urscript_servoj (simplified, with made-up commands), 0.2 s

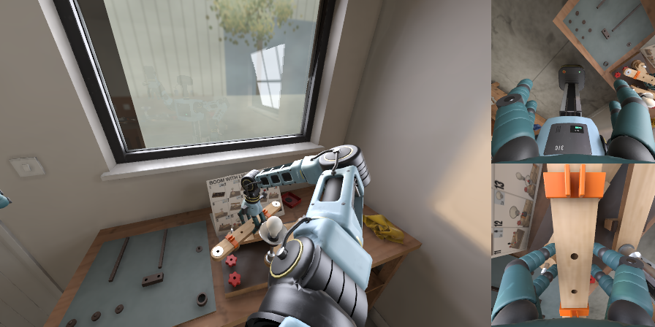R joints 37 109 -65 103 -80 61 12, 309 -558 977, 0 0 -100, -96 29 0, 43, tips 19 -28 130, 19 31 131, -19 31 131, -19 -28 131. L joints 139 -9 -109 35 -39 115 -42, 447 -22 1402, 0 0 -100, 0 -100 0, 112, tips 19 66 131, 19 -66 131, -19 -66 131, -19 66 131. Torso joints 794. Base. Camera 95 -86 1525, 41 -80 -44, -89 -46 0
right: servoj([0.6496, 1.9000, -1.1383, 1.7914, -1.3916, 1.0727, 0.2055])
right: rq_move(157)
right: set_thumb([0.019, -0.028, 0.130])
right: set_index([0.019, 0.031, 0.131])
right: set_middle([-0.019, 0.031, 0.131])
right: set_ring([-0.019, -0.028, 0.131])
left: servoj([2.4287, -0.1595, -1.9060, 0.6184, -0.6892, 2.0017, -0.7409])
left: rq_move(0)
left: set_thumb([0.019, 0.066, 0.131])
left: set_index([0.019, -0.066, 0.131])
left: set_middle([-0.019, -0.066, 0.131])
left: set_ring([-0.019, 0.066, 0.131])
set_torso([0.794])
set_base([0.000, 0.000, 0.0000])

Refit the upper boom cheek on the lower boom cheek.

right: servoj([0.6490, 1.9687, -1.2025, 1.7773, -1.3266, 1.0224, 0.2235])
right: rq_move(191)
right: set_thumb([0.019, 0.004, 0.117])
right: set_index([0.019, -0.016, 0.106])
right: set_middle([-0.019, -0.016, 0.106])
right: set_ring([-0.019, 0.018, 0.106])
left: servoj([2.4297, -0.1569, -1.9058, 0.6229, -0.6891, 2.0001, -0.7400])
set_base([0.000, 0.000, 0.0001])
